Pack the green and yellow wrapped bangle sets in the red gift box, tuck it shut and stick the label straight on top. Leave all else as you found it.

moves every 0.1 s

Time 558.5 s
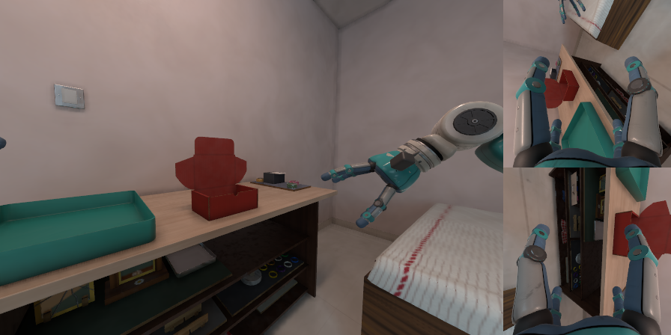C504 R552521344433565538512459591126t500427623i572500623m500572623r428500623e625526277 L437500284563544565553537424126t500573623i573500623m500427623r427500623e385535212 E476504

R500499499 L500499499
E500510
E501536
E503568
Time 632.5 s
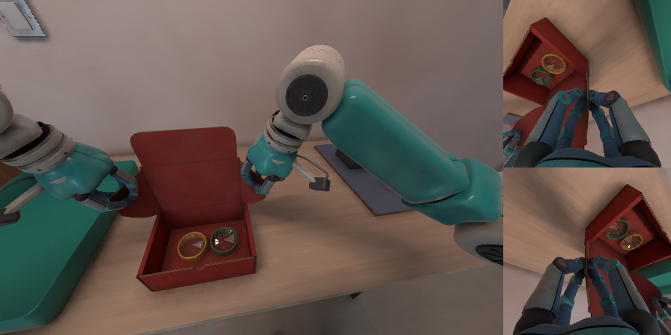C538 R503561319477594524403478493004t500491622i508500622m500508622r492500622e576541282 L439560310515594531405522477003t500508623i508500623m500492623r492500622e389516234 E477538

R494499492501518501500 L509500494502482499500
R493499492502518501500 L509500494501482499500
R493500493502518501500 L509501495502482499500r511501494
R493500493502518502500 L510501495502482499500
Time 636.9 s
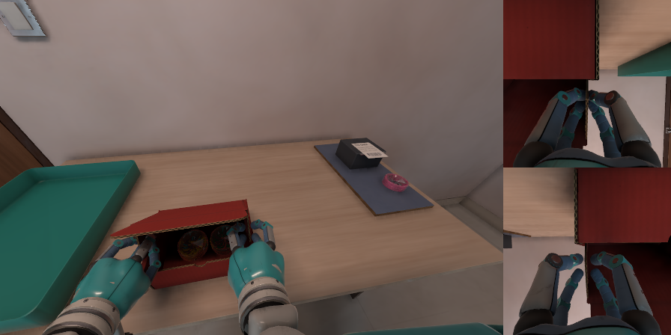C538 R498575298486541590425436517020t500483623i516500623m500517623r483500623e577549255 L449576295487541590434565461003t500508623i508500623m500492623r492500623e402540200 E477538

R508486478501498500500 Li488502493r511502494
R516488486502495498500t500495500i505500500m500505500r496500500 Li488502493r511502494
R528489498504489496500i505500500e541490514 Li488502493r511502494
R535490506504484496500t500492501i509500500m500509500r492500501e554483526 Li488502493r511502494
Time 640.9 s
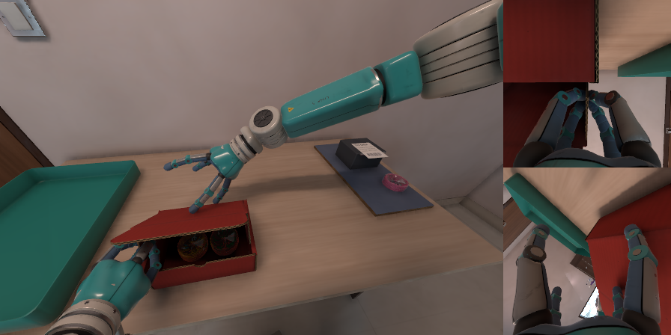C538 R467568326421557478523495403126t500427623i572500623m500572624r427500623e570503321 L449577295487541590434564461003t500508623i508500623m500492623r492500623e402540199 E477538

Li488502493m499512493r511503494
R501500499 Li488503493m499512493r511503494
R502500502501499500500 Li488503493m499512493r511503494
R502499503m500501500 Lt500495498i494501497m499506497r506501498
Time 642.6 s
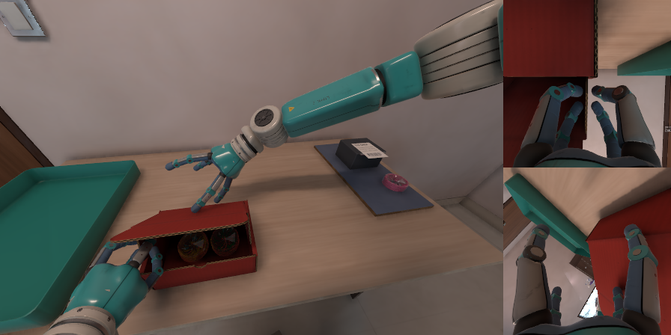C538 R467569327421557478524495403126t500427623i572500623m500573623r427500623e571503321 L449575292487540590434565461023t500518623i518500623m500482623r482500623e402540197 E477538

L501488477499500500500
Rm500501499 L498486475
L487485477497501500500e480488485
L472484481494502500500e466477488
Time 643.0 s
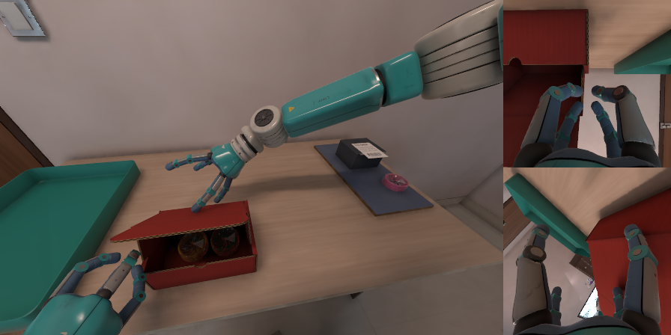C538 R467569327421557478524496403126t500427623i572500623m500573623r427500623e571503321 L447570282487543589434564460023t500518623i518500623m500482623r482500623e397537190 E477538

R499499498502498500500 L466481485491503500500t500495500i496500500m500504500r506500499e461470492
R498500496506496501500 L472479486488504500500r506500499e463468498
R498502493508495502500m500501500 L489478489486505499500t500495500i496500500r505500500e473475510
R499503492508495503500 L509478495485505499500t500495500i496500500m500504500r504500500
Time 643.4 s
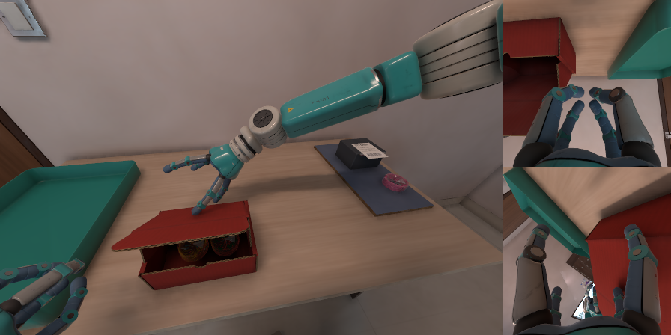C538 R467569326421558478528502404126t500427623i572500623m500574622r427500623e570504321 L436562276493557582432557454015t500513623i515500623m500485623r487500623e382525189 E477538

R499504492508494503500 L526479499484505500500t500495500i496500500m500504500r504500500
R498504493508494502500 L535479500484506500500t500495500i496500500m500504500r505500500
R498504494508495502500 L539482500485506500500t500495500i495500500m500504500r505500500
R498505494508495502500 L540489500485505500500t500495500i495500500m500504500r505500500e528513548
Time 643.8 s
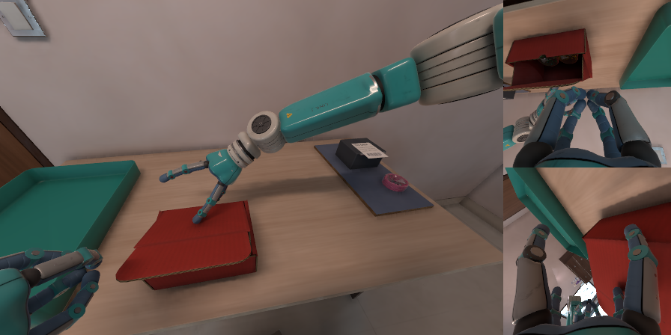C538 R466570323421558478536513408126t500427623i572500623m500574623r427500623e570505320 L450554275499575566428546448005t500508623i510500623m500489623r491500623e387528207 E477538

R499505493508495502500t500503501i497500501m500495502r504500501 L537498499487505500500t500495500i495500500m500505500r506500500e529511539
R499504492510494503500t500507502i491500503m500489504r510500503 L532509499490504500500i494500499m500505500e525511524
R499504492510493503500t500509503i486500504m500485505r514500504 L527519500493502499500i494500499m500506500
R498505493508494503500t500509502i486500503m500484504r514500503 L524523502495502499500t500495498i495500498m500504498r507500497
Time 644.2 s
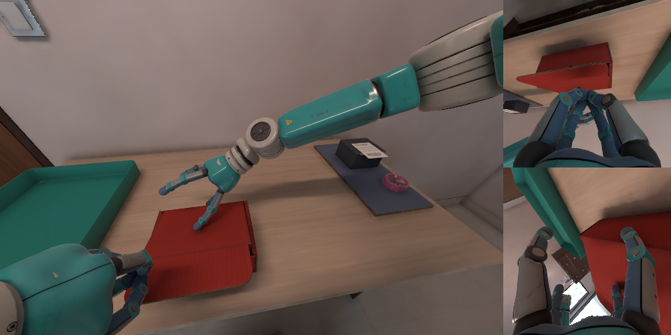C538 R465572320421558477544525414120t500433625i565500626m500567625r435500626e569507319 L464558275503584554425537445001t500507625i508500625m500492624r492500625e399533219 E477538

R499507494507496502500t500505501i492500502m500490502r508500502 L522526504496502500500t500492496i492500496m500507496r510500495
R499508494506497502500t500504501i493500501m500492501r506500501 L522527505496501500500t500493496
R499506494504498501500t500504500i493500500m500494500r505500500 L520524504496501499500i492500496r510500495
Rt500504500i492500500m500494500r506500500 L516518503497501499500
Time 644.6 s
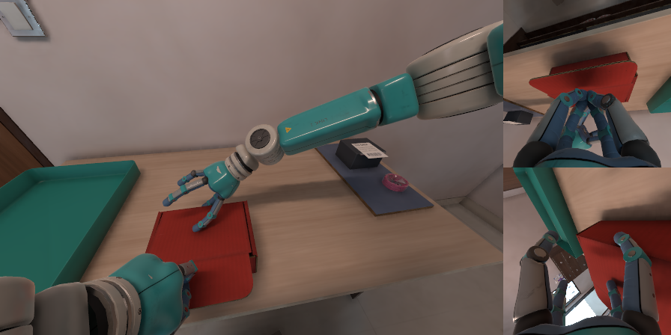C538 R465575318421558478547533418102t500440626i557500627m500556627r445500627e569510318 L474569277504588548424534445000t500506624i508500624m500493624r493500625e407537221 E477538

R500501498t500504499i493500499m500494499r505500499 L509511502
Rt500492497i513500496m500515495r487500496 L504504500r509500495
Rt500490497i516500495m500519494r485500496 L501500499
Rt500491498m500522494
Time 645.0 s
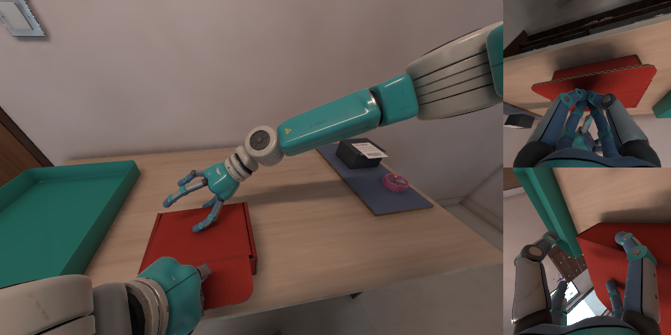C538 R465575318421558478547533418107t500437624i563500624m500557625r440500625e569510318 L477573277505588547424534445000t500506624i508500624m500493624r493500625e409537222 E477538

Ri505500498m500519494 Li493500496
Ri499500500m500515495 Lt500494497
Rm500511496 Lr508500496
L499499500t500495496
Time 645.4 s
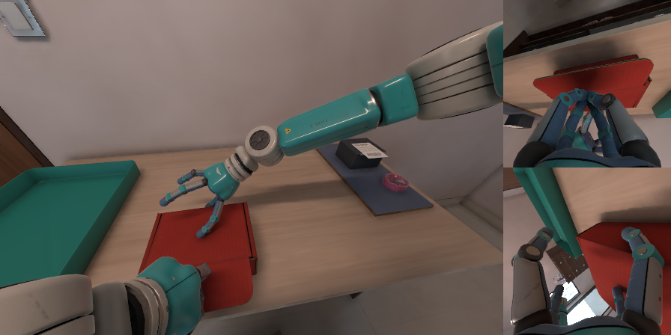C538 R465575318421558478547533418125t500433623i568500623m500571621r434500623e569510318 L477573277505588547424534445000t500506624i508500624m500493624r493500625e409537222 E477538

Rt500501500m500506498
Rm500504499
Rm500502500
Rm500501500 Li494500496
Rm500499500 L501500499r507500495
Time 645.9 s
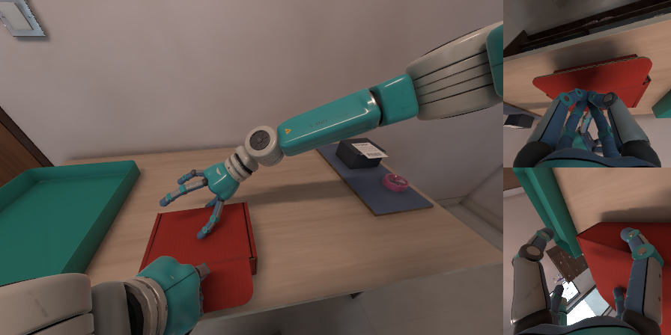C538 R465575318421558478547533418126t500434623i567500623m500573621r434500623e569510318 L476573278505588547424534445000t500506624i507500624m500493624r493500625e409537222 E477538

R501500498 L501503498499500500500t500495497
Rm500498501 L501506498498501501500i494500497r507500496
R501499497m500497501 L502510497497501501500
L502514497496500500500
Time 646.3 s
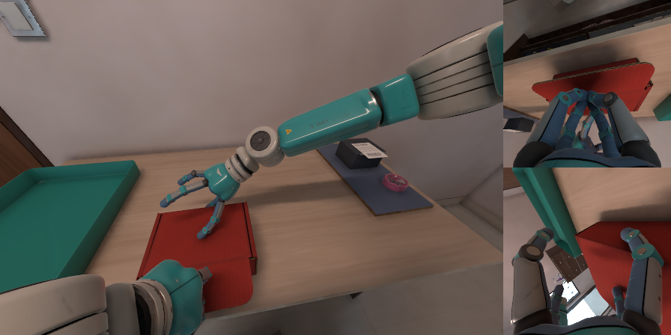C538 R465576317422558478547533418123t500434623i567500623m500570622r434500623e569510318 L477576277505589545423532444000t500506623i508500624m500493623r493500624e410538222 E477538

R500499497m500497501 L502516496496500500500
R500499497 L501515497496500500500
R500498498m500498501 L501516498496500501500t500492495i489500494m500510494r512500493
L501516500496500501500t500492496i490500495m500509495r511500494
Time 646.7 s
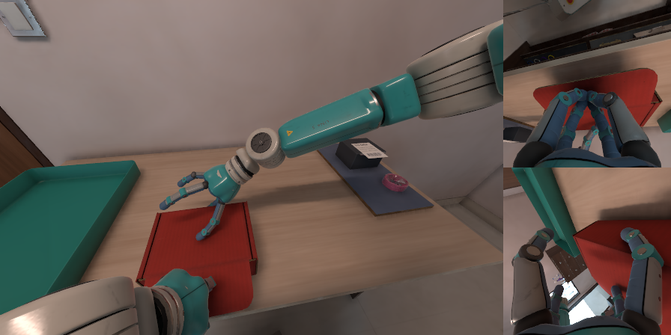C538 R465576316421558478547533418121t500434623i567500623m500568623r434500623e570509318 L477583276504592539423528442000t500506623i507500623m500493623r493500624e411539221 E477538

L500515501495500500500t500491496i489500494m500510494r513500493
Rm500498501 L499512502496500500500t500490496i487500494m500511494r514500493
L499502501497500501500t500489494i486500492m500513492r515500492
L499492499497500501500t500488494i484500491m500514492r517500491
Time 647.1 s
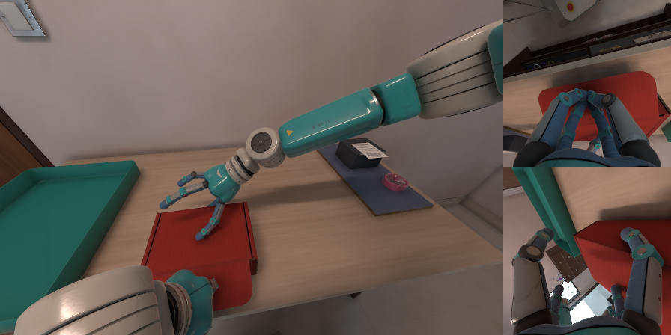C538 R465576316421558478547533418120t500434623i567500623m500567623r434500623e570509318 L477586276504594534423524441000t500506624i507500624m500494623r494500624e412539222 E477538

L500484495495498500500
L501481491493496500500
L502487486491492500500t500491495i489500494m500510494r513500493
L503496483491488500500t500495497i494500497m500505497r508500496
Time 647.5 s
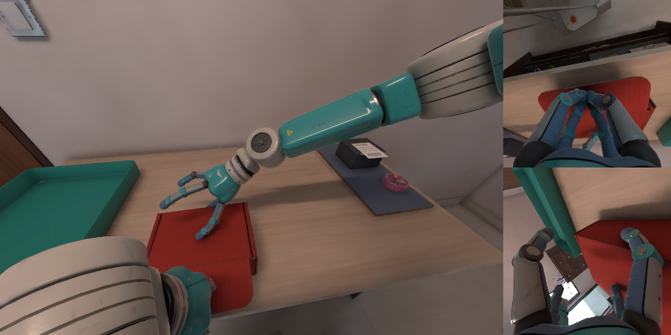C538 R465576316421558478547533418119t500434623i567500623m500566624r434500623e570509318 L478581272502597525427518434000t500505624i507500624m500494623r493500625e414539223 E477538

R500498499499500500500i499500501 L504503481491487500500e512506494
R500498500499501500500m500501499 L504506480491488500500
R500498501498502500500 L503510482493491500500r508500496
R499498501498501499500 L502513486496494500500
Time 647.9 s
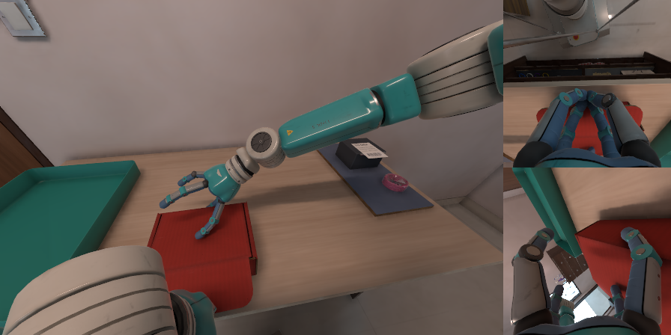C538 R465575317421557478546532417119t500434623i567500623m500567623r434500623e570510318 L479584264499599512440509421000t500506624i508500624m500493623r493500625e419542219 E477538

L501509496
L499503506t500495497
L499499510r507500496
R501499499500501500500 L499499508i494500497
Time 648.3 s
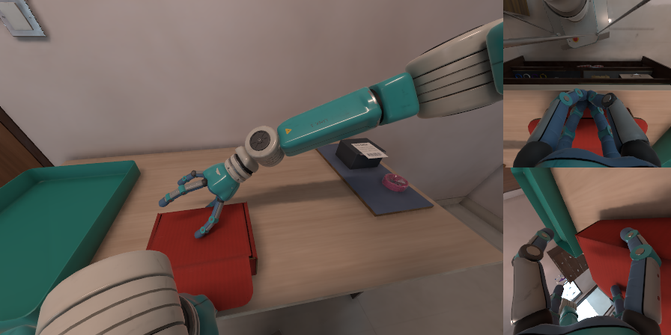C538 R465575317422558478546530417120t500434623i567500623m500567623r434500623e569509318 L479586265499599511442508419000t500506624i508500624m500493623r493500625e420542219 E477538

R500499500498502500500m500500501 L499499506501500500500
R499499501496503499500 L498498506503500501500t500495497m500505497
R498498503491506498500i499500500 L498497507504500501500
R496497505487509496500m500499500 L499497507504500501500
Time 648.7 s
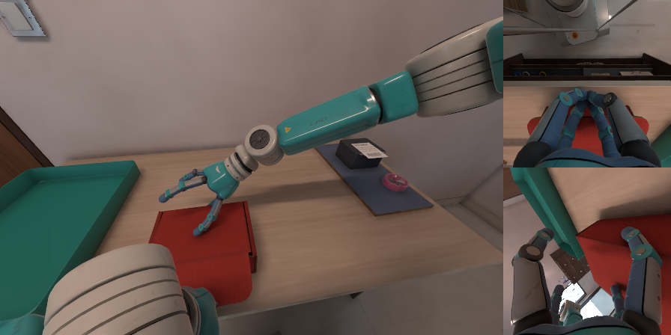C538 R464575319421557479542525413120t500434623i568500623m500567623r434500623e569509318 L478586267498599514441510420000t500506624i508500624m500493623r493500624e419542220 E477538

R496498506485510496500 L499497508504500501500r506500496
R497499505485510496500i497500501 L498496510505499500500
R497499505484510496500i496500501 L498496512506499501500t500496496
R497499504484509496500i496500501 L497495513507500501500t500496497i495500497
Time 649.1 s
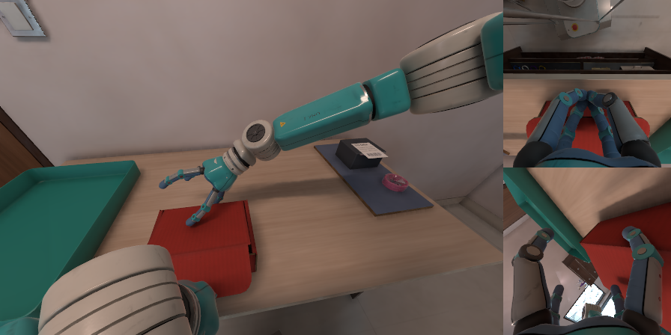C538 R463574323421558479529505404119t500434623i569500622m500566623r434500623e566508319 L478586270497598520442514420000t500506623i508500624m500494623r493500624e419542220 E477538

R497500503485509496500i495500501 L497494515507501501500
R498500504486510496500 L497493515507502501500
R498500504486509496500i495500501 L498493515508503501500m500504497
R499500505487508496500 L498492515508503501500r505500497
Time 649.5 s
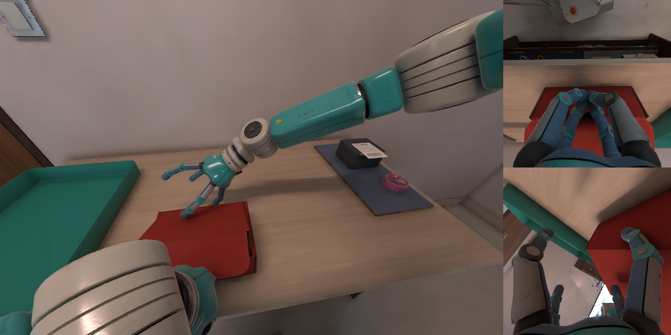C538 R462575326421558478516485402119t500434623i567500623m500566623r434500623e564508319 L477583276496595530439522424000t500507623i508500624m500493623r493500624e417540222 E477538

R499499503491506498500 L497490516509503501500
Ri497500501 L497489516510504501500i495500497
R499498498498501499500 L498489515511504501500t500496497m500504498
Ri498500501 L497490515512504501500
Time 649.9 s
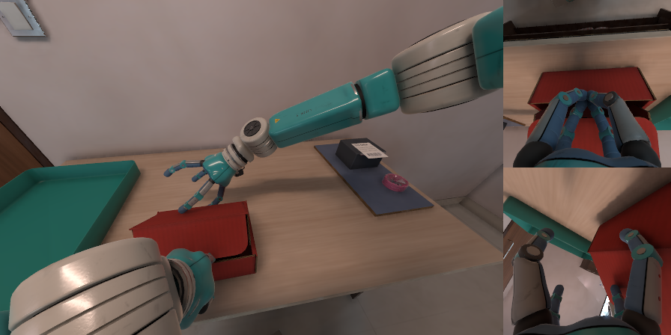C538 R462575328421558478511478403119t500434623i565500623m500566623r434500623e563508319 L476579283497590543435531430000t500507623i508500623m500493622r493500624e415539224 E477538

L497492516513505501500
Ri500500501 L497493517514505501500
R500502497500500500500m500503500 L497495517514504500500t500497498r504500498
R500501497i501500500m500503499 L497497515513503500500
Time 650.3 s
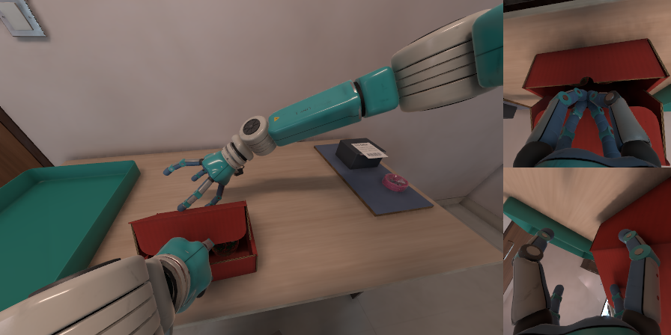C538 R462574328421557478510477403118t500434623i564500624m500565624r434500623e563507319 L475577290499580560431543442001t500507622i508500623m500493622r493500623e411538224 E477538

L497498513511502500500
Ri502500499m500503499 L498498511508501500500t500503500i500500501m500499501r498500501
Ri503500499 Lt500501500i498500501m500501501
Ri503500499 L500498502502500500500t500501500i498500500
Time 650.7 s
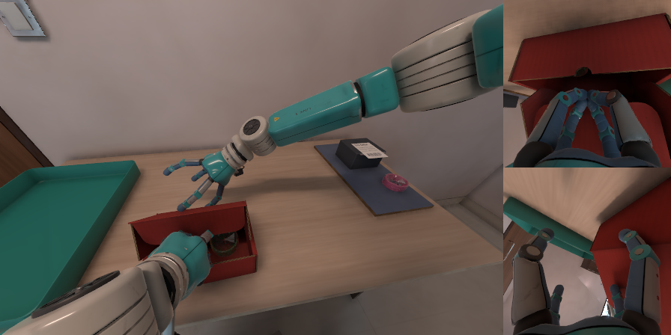C538 R462574328421557478510477403118t500434623i565500624m500565623r434500623e563507319 L474577295500572569430549449005t500509623i509500624m500491624r493500624e410537223 E477538

Ri503500499m500504499 Lt500501500i497500499m500503499r499500500
Ri503500499
Ri503500499 L501498499m500503499
Ri503500499 L502498494499501500500t500502498i496500497m500503497r499500498
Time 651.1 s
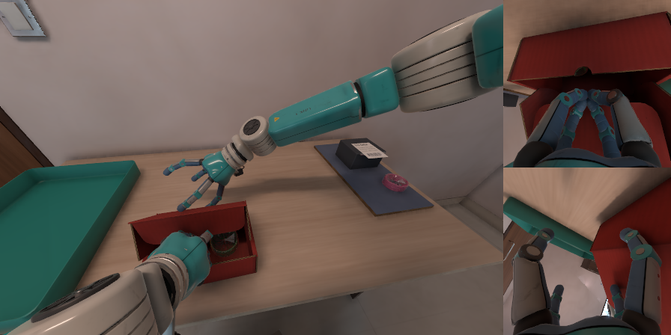C538 R462574328421557478510476403118t500434623i566500623m500566623r434500623e563508319 L474577295500572570430550449005t500510623i508500624m500492624r493500624e410537223 E477538

Rm500505499 L504497486t500498497i491500494m500508494r505500496
L505496477499502500500t500494496i487500491m500513491r509500493e496501493
R500500497502499500500i501500500 L506494471498504500500t500493497r509500494
Ri499500500 L506490471498504501500t500497499i493500495m500508495r504500497
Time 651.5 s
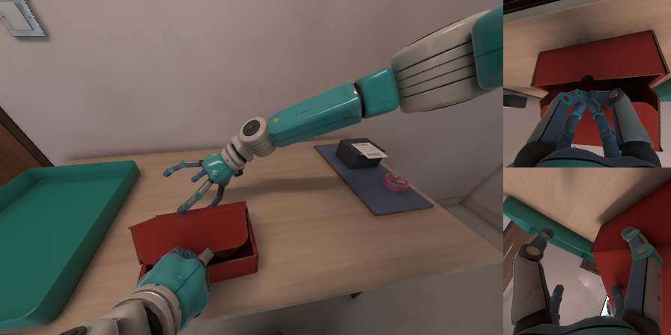C538 R462575327421558478511478403121t500434623i568500623m500568623r434500623e563508319 L476575285503573568428548451002t500508620i505500622m500493622r494500621e408538220 E477538

R499499498501499500500m500502499 L506484473498503500500t500501501i498500499m500503498r499500500
R500499498501499501500 L505474480
R500498499502499501500 L503466489
R500499499m500501500 L500467501r501500500
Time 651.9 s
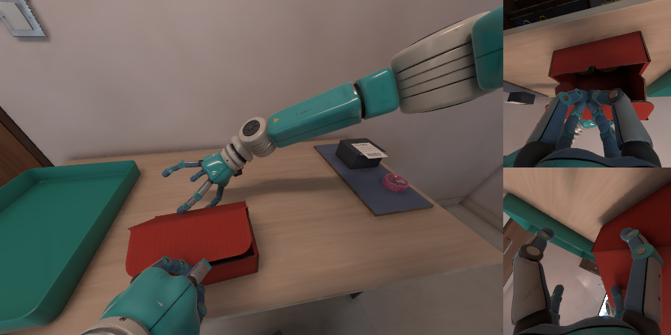C538 R461574327421557478512479403121t500434623i567500623m500568623r434500623e563508319 L478564278505574567427548452005t500510621i507500623m500492622r494500621e408538218 E477538

Rm500501500 L498473512
Rm500501500 L496483521t500499500
L495493526
R500505493502498499500 L496504521502500500500r498500501
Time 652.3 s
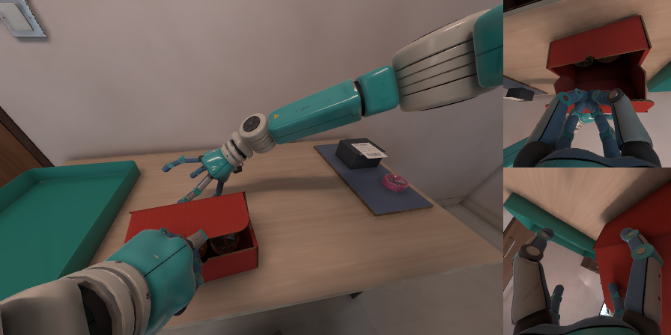C538 R461572329420556478512478403112t500434623i567500623m500559624r434500623e563507319 L477559284505575566427548452005t500510622i507500623m500492622r496500620e408537223 E477538

R500508491503497499500m500509498 L497511514503500500500e497498503
R500509491504497499500m500513497 L497514510503499500500i496500498m500503498e497499500
Rm500515497 L497513510504499500500
R500510492505498499500m500516496 L497513509506499500500t500498499
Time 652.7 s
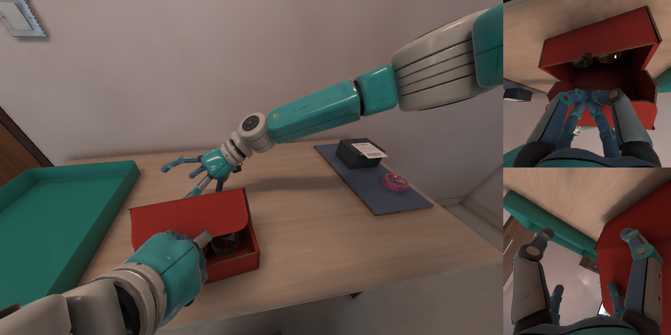C538 R461572329421556477513478403113t500434623i567500623m500560625r434500623e563507319 L476565287505572570426550454005t500510622i507500623m500492622r495500620e407536223 E477538

R500508491505497500500m500517496 L497513508508499500500r497500501
R500507490505497500500m500517495 L497512508510500500500
R500506492506497500500m500517495 L497513507510500499500
R500505493508495501500m500514495 L498513504
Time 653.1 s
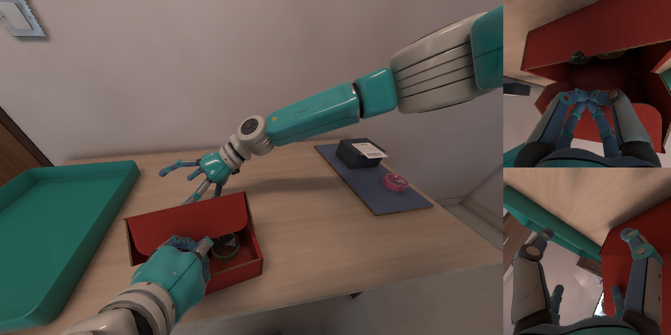C538 R460574327421557477517483403123t500434623i567500623m500570623r434500623e562508319 L476571289505562578427556460005t500510621i507500623m500491622r495500620e407538218 E477538

R499504493510492502500 L500513499
R499503492511491503500m500507497 L501513497501499500500
R499503492511492503500m500505497 L500513497
R499503493510493502500m500503498 L500511497
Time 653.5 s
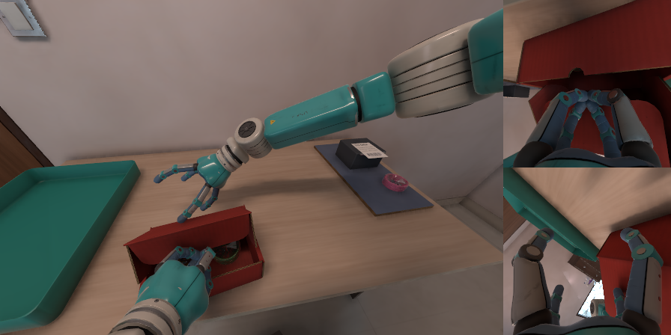C538 R459574324421557475528496404126t500434623i567500623m500573621r434500623e562509318 L476577288505562579427556460005t500510621i507500623m500491622r494500620e408539215 E477538

R499503495508494501500m500501499 L500509498
R500503497505496501500m500501500 L500505500
Rm500499501 Lt500498500
Rm500497501
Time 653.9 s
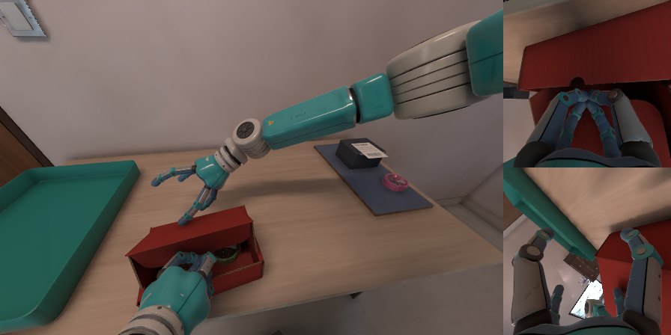C538 R459574323422557474532500405126t500434623i567500623m500573621r434500623e561510318 L476579287505562579427556460005t500509622i507500623m500491622r494500620e408540214 E477538

Rm500496501
Rm500496501 Lt500498499
Rm500497501
Rm500497501
Lt500498499r499500501
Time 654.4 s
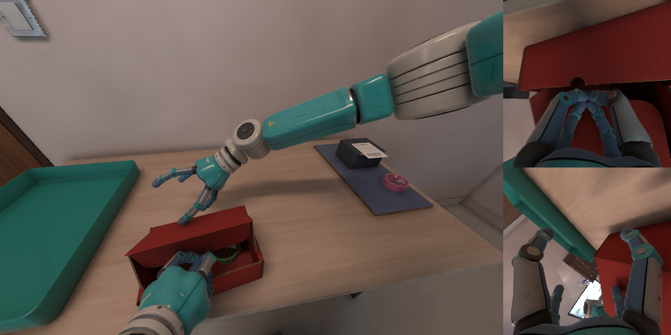C538 R459575323422557474532501405121t500434623i567500623m500568622r434500623e561510318 L476579287505562579427556460005t500509622i507500623m500491622r494500620e408540214 E477538

Rm500498501
hold
L500499500t500497499
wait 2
Rm500501500
hold
Rm500502500
Li496500498
hold
Lm500504498
Rm500503500
Rm500503499
hold
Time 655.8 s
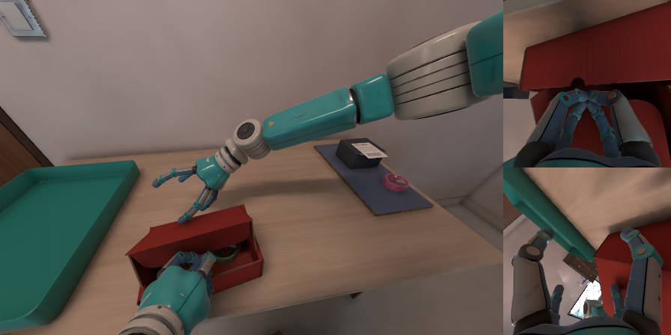C538 R459575323422557475532501405119t500434623i567500623m500566624r434500623e561510318 L476579288505562579427556460005t500509622i506500623m500491622r494500621e408540214 E477538

Li495500498m500505498
Rm500503499
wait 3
Rm500504499 Lr500500501
Lm500505498
hold
Rm500504498 Lr500500499
R501499499t500494500i506500500m500511498r494500500 L500498499t500498499i496500498m500504498r499500500
R500498499m500512498 L501496497500498500500t500501500i502500499m500499499r494500501
R500496499m500513497r495500500 L502495496500496500500t500506500i510500500m500492500r486500502
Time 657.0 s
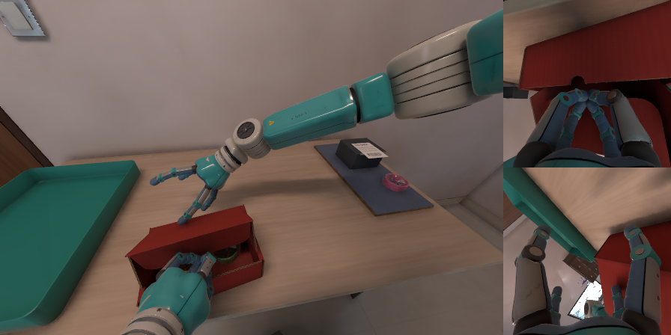C538 R459574324422557475532502405126t500428623i572500623m500571624r428500623e561510318 L476578287503562579428556459006t500510622i507500623m500490622r493500621e409540213 E477538

R501495498m500510496 L502494496500495500500t500507501i513500501m500489501r484500503
R501495498499500499500m500508496 L502495496500495500500t500507501i511500501m500491501r485500503
R501496496498500499500 L501495496500495500500t500506501i508500501m500493501r486500503e507502501
R501496494497499499500 L501496497499495500500t500506500i507500500m500494500r486500502
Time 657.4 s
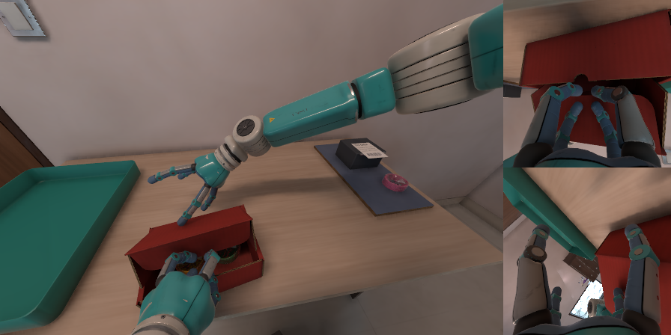C538 R459573323422557474532499405126t500428623i573500623m500575622r427500623e561508319 L477577285497562579432556453025t500518623i519500624m500480623r481500623e412542213 E477538

R502497494496499498500m500504498 L501496497499495500500i505500500r488500501
R502497494496500498500 L502497497500496500500t500505500i505500500m500495500r487500501
R502497494496500499500m500503498 L502497496500496500500t500504500r489500501
R501497494496500499500m500502499 L501497496500495500500t500505500i505500500m500495500r489500501
